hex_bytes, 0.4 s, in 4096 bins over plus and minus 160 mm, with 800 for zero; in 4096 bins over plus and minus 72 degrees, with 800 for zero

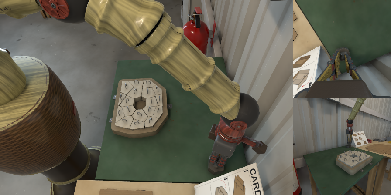R 169 706 271, 0 100 0, 48 0 88, 18. Base. Camera 780, -7 80 60, 100 9 0

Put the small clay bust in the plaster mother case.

B248DF5587FE802B09FFF800800800
